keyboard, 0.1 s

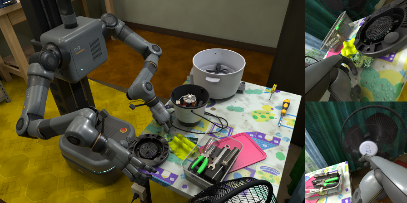R -80 673 541, 65 66 39, 49 3 -87, 96, tips 16 -37 106, 32 130 106, 6 131 107, -20 130 104. L -1 870 869, 15 97 17, -65 -3 76, 14, tips 17 -25 108, 26 -68 109, 6 -44 75, -13 -40 67. Camera 873, -4 63 78, 100 6 0

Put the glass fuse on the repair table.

L> r2
